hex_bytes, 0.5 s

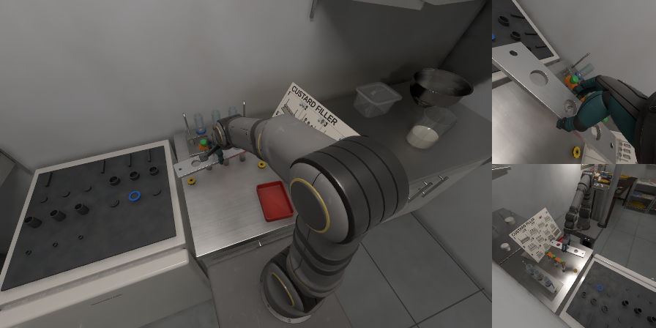R -93 516 449, -1 100 1, -47 -1 88, 47, tips 13 8 105, 20 68 105, 5 68 105. Base. Head -19 52. Camera 691, 0 78 62, 100 0 0

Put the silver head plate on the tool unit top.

8237A0D2B80A7EE7E798B800800800800800800800800800800800800800800
